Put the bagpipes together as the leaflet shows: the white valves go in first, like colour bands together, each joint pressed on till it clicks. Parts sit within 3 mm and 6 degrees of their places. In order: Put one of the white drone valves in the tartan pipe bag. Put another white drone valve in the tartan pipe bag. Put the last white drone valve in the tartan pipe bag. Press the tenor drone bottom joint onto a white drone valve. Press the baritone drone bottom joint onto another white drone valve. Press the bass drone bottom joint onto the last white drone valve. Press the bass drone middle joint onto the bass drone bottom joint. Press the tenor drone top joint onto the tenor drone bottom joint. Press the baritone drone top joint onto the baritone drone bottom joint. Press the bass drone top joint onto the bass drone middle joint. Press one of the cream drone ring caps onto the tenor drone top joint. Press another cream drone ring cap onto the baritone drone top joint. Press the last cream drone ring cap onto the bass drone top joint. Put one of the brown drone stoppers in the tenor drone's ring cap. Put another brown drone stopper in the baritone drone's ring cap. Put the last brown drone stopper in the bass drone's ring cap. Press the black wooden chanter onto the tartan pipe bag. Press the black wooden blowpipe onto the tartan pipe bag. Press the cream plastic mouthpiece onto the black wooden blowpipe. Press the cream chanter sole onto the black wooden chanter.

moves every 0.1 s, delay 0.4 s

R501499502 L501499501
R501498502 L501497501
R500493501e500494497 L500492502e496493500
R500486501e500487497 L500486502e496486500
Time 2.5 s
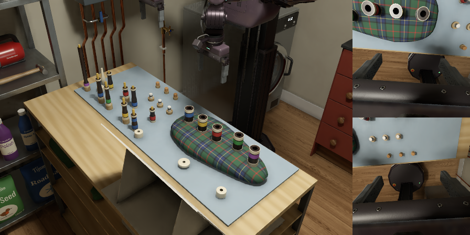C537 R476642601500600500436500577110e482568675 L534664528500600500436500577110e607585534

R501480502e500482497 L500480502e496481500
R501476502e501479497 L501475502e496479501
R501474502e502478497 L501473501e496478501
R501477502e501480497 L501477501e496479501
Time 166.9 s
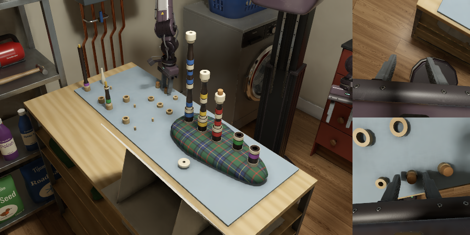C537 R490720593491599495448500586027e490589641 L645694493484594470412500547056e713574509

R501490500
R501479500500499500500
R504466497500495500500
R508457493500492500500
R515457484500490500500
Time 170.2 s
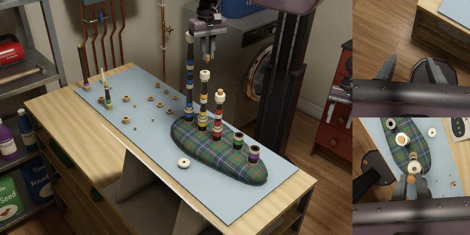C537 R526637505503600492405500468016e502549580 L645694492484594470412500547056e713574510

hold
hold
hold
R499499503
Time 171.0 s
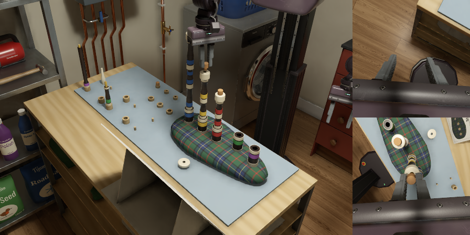C537 R525641505503600491405500468016e502550580 L645694493484594470412500547056e713574510

R499501501
R499503501
R499505501
R500505502
R500505502
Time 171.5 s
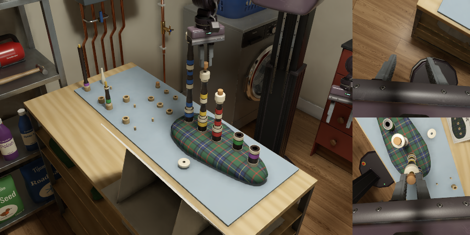C537 R525641505503600491405500468016e502551580 L645694493484594470412500547056e713574510

R500505502
R500505502
R500505501
R500504501
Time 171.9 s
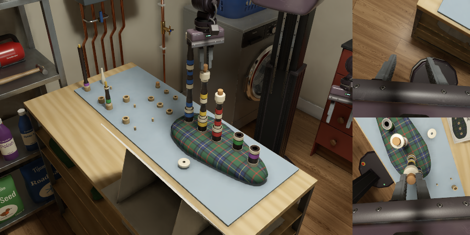C537 R525643505503600491405500468016e502552579 L645694493484594470412500547056e713574510

hold
hold
hold
R500500503500500500540
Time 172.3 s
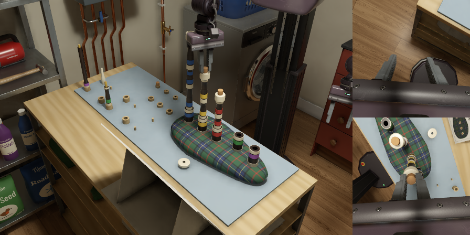C537 R525645505503600491405500468016e501553579 L645694493484594470412500547056e713574510

hold
hold
hold
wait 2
R500498501
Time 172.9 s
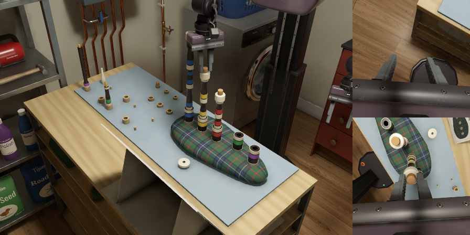C537 R525646505503600491405500468035e501553579 L645694493484594470412500547056e713574510

R503492495499501500500
R508484491499503500500
R514481494500504500500
R519482502500505500500
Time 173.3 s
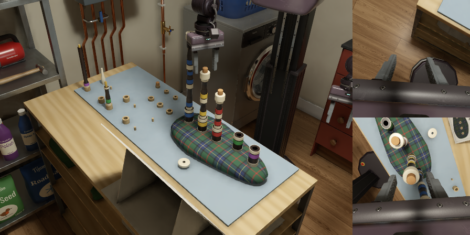C537 R525645505503600491405500468056e501553579 L645694493484594470412500547056e713574510

R523488517499507500500e498494506
R524496532498509500489e492496514
R521506543498511500500e487503518
R516514548498512499500e484509520
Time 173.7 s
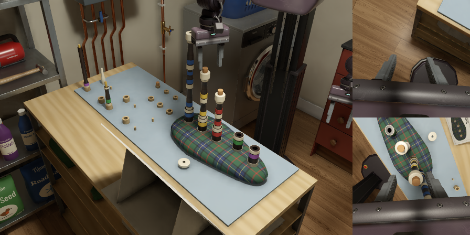C537 R531638502503599490403500474056e504550577 L645694492484594470412500547056e713574510

R509521548499513499500e483512521
R502525546499514499500e484515522
R494529543498515500500e484518525
R488531541498516500500e484519528
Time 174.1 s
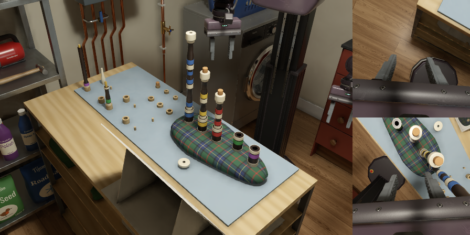C537 R540640518501599487401499490045e498551585 L645694493484594470412500547056e713574510

R482533539498516500500e486521529
R477534536498517500500e487521532
R474534533498517500500e489522535
R472534532498517501500e492520536
